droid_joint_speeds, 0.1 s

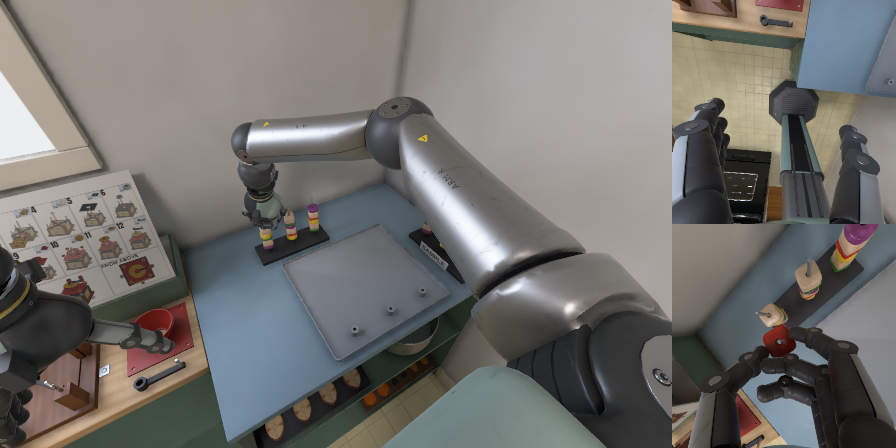R joints 100 20 -115 65 -62 -1 -92, 743 -194 193, 35 -7 -93, -62 -77 -17, 0, tips 0 -27 146, 23 14 147, 0 -15 123, -23 -20 110. L joints 138 34 -112 130 -69 34 -85, 390 134 364, 0 0 -100, 0 -100 0, 126, tips 0 76 145, 23 -74 147, 0 -74 147, -23 -74 147. Torso joints 845. Base. Head -32 42. Camera 128 -44 728, 63 -39 -67, -53 -85 0

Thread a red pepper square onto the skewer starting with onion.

[-0.01, -0.13, 0.00, -0.27, 0.04, 0.16, -0.18, 1.00, 0.000, 0.000, 0.000, 0.000, 0.000, 0.000, 0.000, 0.000, 0.000, 0.000, 0.000, 0.000, 0.00, 0.00, 0.00, 0.00, 0.00, 0.00, 0.00, 0.00, 0.000, 0.000, 0.000, 0.000, 0.000, 0.000, 0.000, 0.000, 0.000, 0.000, 0.000, 0.000, 0.000, 0.000, 0.000, 0.00, 0.00, 0.00]
